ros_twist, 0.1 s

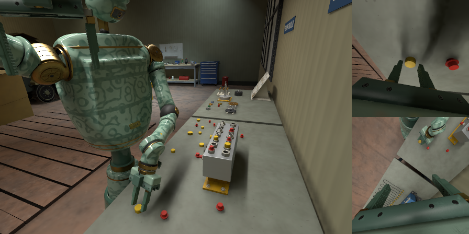R 382 -333 1383, 0 0 -100, 42 91 0, 110. L 313 -160 888, -1 -42 -91, 100 0 -1, 40. Base. Camera 732 -460 1395, -58 74 -34, 80 60 -4

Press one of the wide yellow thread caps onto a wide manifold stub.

right_twist: {linear: {x: 0.000, y: 0.000, z: 0.000}, angular: {x: 0.00, y: 0.00, z: 0.00}}
right_gripper: {position: 0.110}
left_twist: {linear: {x: -0.005, y: -0.002, z: -0.021}, angular: {x: 0.00, y: 0.00, z: 0.00}}
left_gripper: {position: 0.040}
cmd_vel: {linear: {x: 0.000, y: 0.000}, angular: {z: 0.00}}
